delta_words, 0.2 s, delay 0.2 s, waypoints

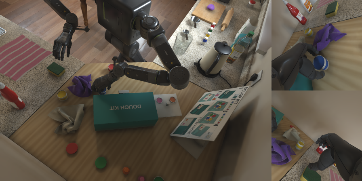R -318 835 719, -11 83 -55, -17 -56 -81, 72, tips 15 3 124, 21 91 125, 4 91 125, -12 91 122, -28 92 108. L -92 939 579, -1 100 0, 98 1 20, 64, tips 15 -7 124, 24 -86 125, 7 -86 126, -10 -40 66, -22 -39 59. Base. Camera 988, 10 85 52, 99 -12 0

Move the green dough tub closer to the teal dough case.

R right 0 open 1t500500500i500500500m500500500r500500500l500500500 L right 7 up 64 near 11 tipaway 0 open 1t500501500i500500500m500500500l501500499 B500500500
